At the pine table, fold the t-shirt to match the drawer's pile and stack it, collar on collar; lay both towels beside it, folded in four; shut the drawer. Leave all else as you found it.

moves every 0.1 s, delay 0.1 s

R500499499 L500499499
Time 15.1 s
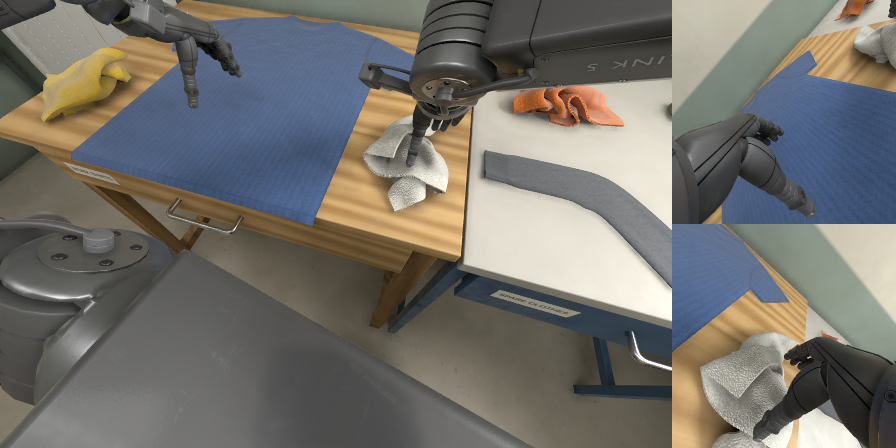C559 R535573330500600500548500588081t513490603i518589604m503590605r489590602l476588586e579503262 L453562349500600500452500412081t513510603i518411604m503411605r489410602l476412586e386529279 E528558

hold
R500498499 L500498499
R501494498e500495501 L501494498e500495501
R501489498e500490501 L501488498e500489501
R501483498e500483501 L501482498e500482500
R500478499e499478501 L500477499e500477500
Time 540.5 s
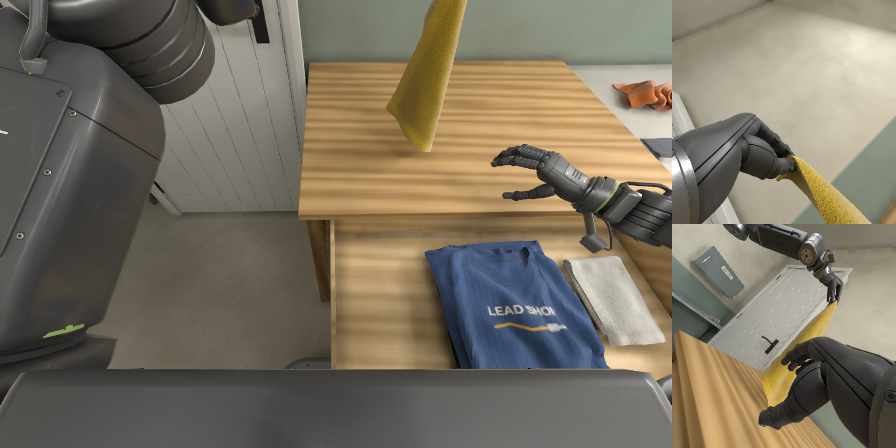C558 R582596332445567550450426545063t512501605i518577605m504577605r489578602l477576591e630553235 L548512384531557576478582447000t512468605i517457606m504459606r489462602l477460592e463520303 E500557

hold
L498498498
hold
hold
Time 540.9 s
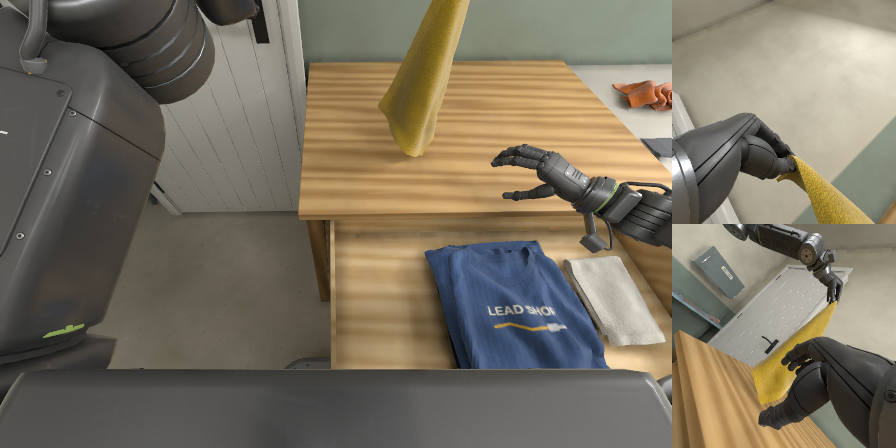C558 R582596332445567550450426545063t512501605i518577605m504577605r489578602l477576591e629553235 L548512384531557576478582447000t512468605i517457606m504459606r489462602l477460592e463520303 E500557

L498499499
hold
hold
hold
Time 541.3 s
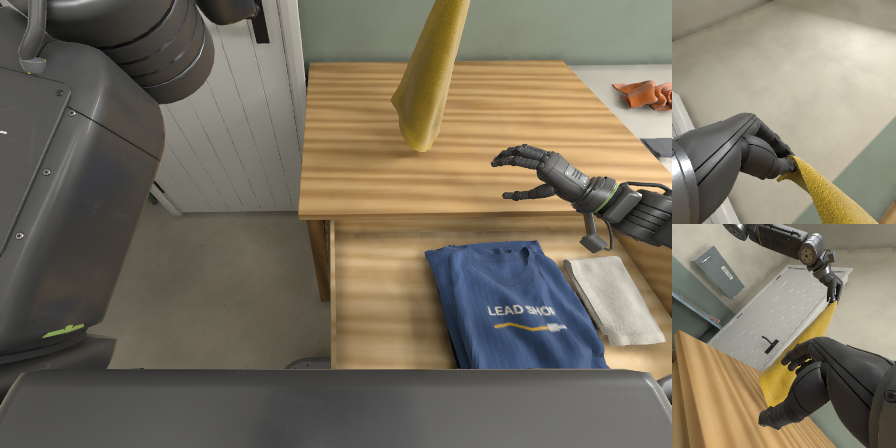C558 R582596332445567550450426545063t512501605i518577605m504577605r489578602l477576591e629553235 L548512384531557576478582447000t512468605i517457606m504459606r489462602l477460592e463520303 E500557

L498499498
hold
hold
hold
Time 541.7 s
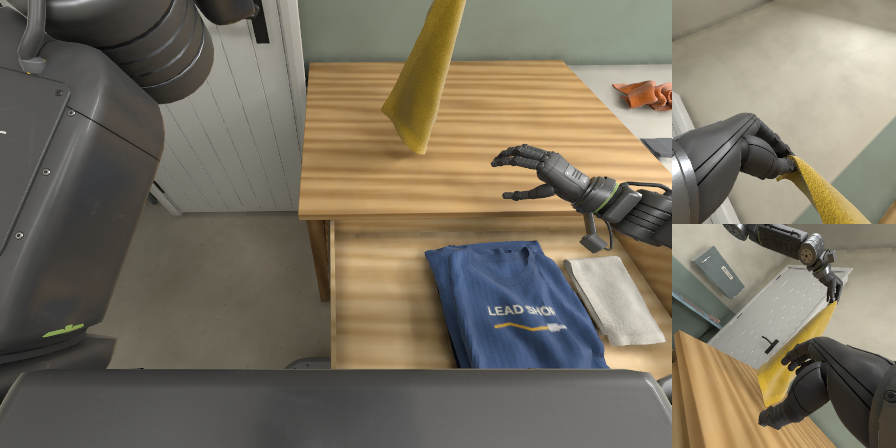C558 R582596332445567550450426545063t512501605i518577605m504577605r489578602l477576591e629553235 L548512384531557576478582447000t512468605i517457606m504459606r489462602l477460592e463520303 E500557

hold
hold
hold
hold
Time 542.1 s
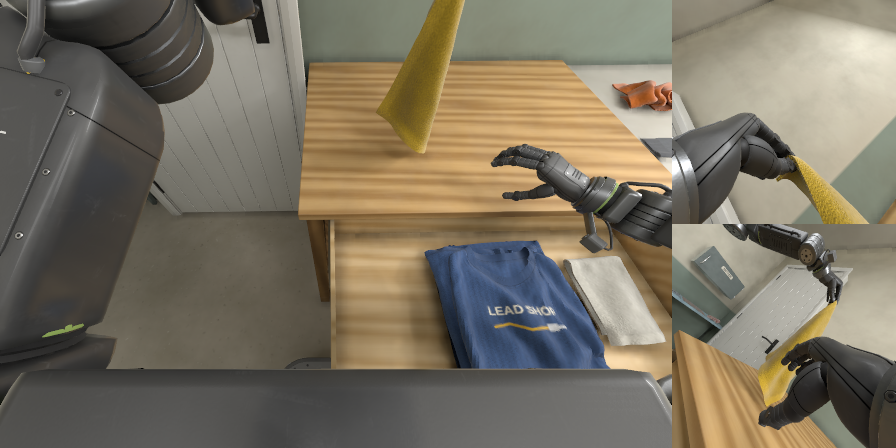C558 R582596332445567550450426545063t512501605i518577605m504577605r489578602l477576591e629553235 L548512384531557576478582447000t512468605i517457606m504459606r489462602l477460592e463520303 E500557

hold
hold
hold
hold
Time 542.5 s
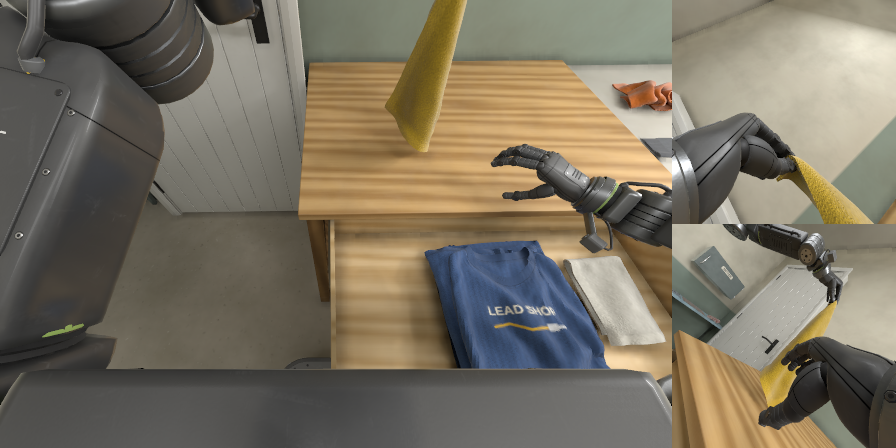C558 R582596332445567550450426545063t512501605i518577605m504577605r489578602l477576591e629553235 L548512384531557576478582447000t512468605i517457606m504459606r489462602l477460592e463520303 E500557

hold
hold
hold
hold
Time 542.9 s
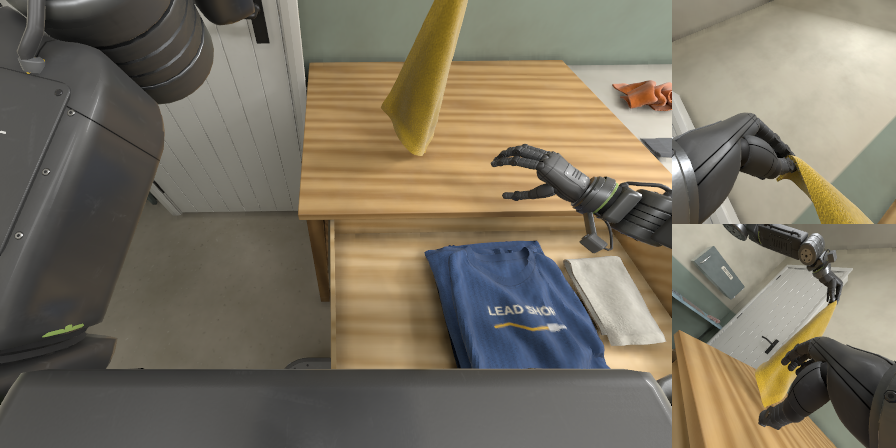C558 R582596332445567550450426545063t512501605i518577605m504577605r489578602l477576591e629553235 L548512384531557576478582447000t512468605i517457606m504459606r489462602l477460592e463520303 E500557

hold
hold
hold
hold
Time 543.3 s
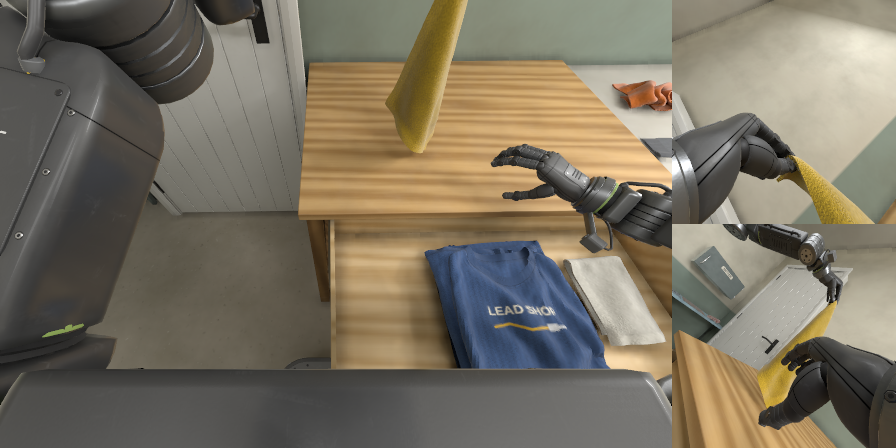C558 R582596332445567550450426545063t512501605i518577605m504577605r489578602l477576591e629553235 L548512384531557576478582447000t512468605i517457606m504459606r489462602l477460592e463520303 E500557

hold
hold
hold
hold
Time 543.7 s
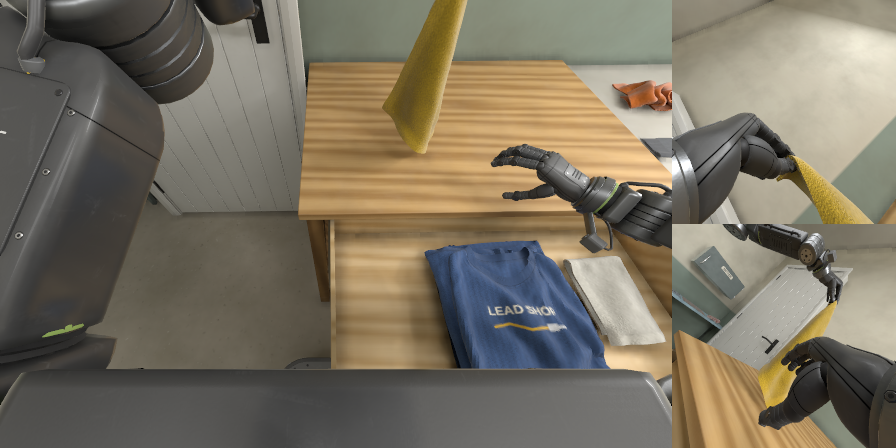C558 R582596332445567550450426545063t512501605i518577605m504577605r489578602l477576591e629553235 L548512384531557576478582447000t512468605i517457606m504459606r489462602l477460592e463520303 E500557

hold
hold
hold
hold
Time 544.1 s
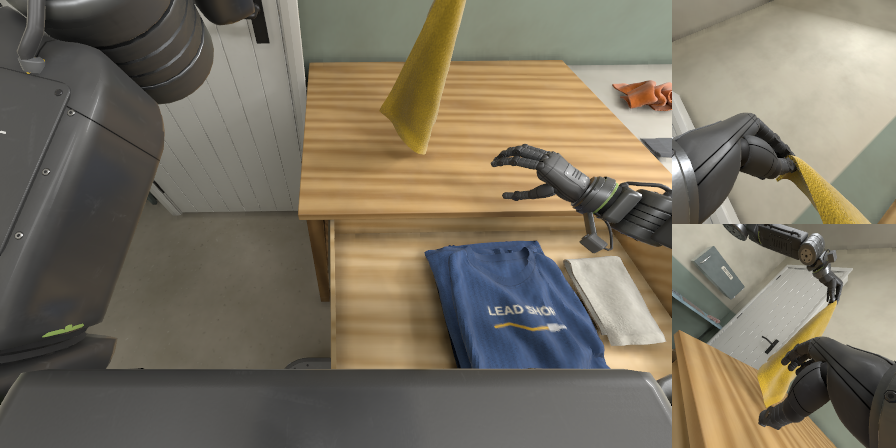C558 R582596332445567550450426545063t512501605i518577605m504577605r489578602l477576591e629553235 L548512384531557576478582447000t512468605i517457606m504459606r489462602l477460592e463520303 E500557

hold
L498499498501500504500
L498498497502500508500
L497498496503500511500
